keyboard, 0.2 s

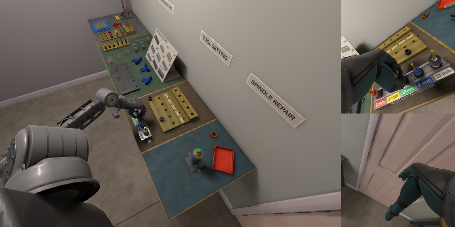R 345 298 -346, 0 100 0, 89 0 45, 96, tips 15 -12 123, 21 106 124, 4 106 125, -13 107 122. L -175 713 470, 0 100 0, -87 0 -49, 19, tips 15 -28 124, 24 -62 125, 6 -62 125, -10 -43 56. Base. Head 63 56. Camera 782, 0 83 56, 100 0 0

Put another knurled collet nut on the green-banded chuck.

L> e1 x15 thumb 1 -1 0
